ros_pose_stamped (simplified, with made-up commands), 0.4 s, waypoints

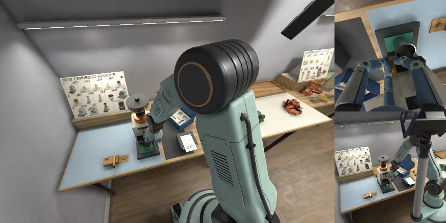R 414 167 928, 17 11 -98, 67 72 19, 5, tips 0 -9 144, 10 11 146, -7 -3 142. Base. Camera 47 187 1557, 66 -20 -72, -29 -96 0
pose: {position: {x: 0.4137, y: 0.1666, z: 0.9282}, orientation: {x: 0.368, y: 0.924, z: 0.082, w: 0.059}}
gripper: {position: 0.0051}
thumb: {thumb_x: 0.0000, thumb_y: -0.0091, thumb_z: 0.1443}
index: {index_x: 0.0104, index_y: 0.0109, index_z: 0.1459}
middle: {middle_x: -0.0071, middle_y: -0.0026, middle_z: 0.1421}
base: {forward: 0.0000, left: 0.0000, turn_left: 0.000}

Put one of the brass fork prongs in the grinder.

pose: {position: {x: 0.4139, y: 0.1663, z: 0.9281}, orientation: {x: 0.369, y: 0.924, z: 0.082, w: 0.059}}
gripper: {position: 0.0128}
thumb: {thumb_x: 0.0000, thumb_y: -0.0145, thumb_z: 0.1448}
index: {index_x: 0.0146, index_y: 0.0136, index_z: 0.1465}
middle: {middle_x: -0.0108, middle_y: -0.0004, middle_z: 0.1426}
base: {forward: 0.0001, left: 0.0001, turn_left: 0.000}
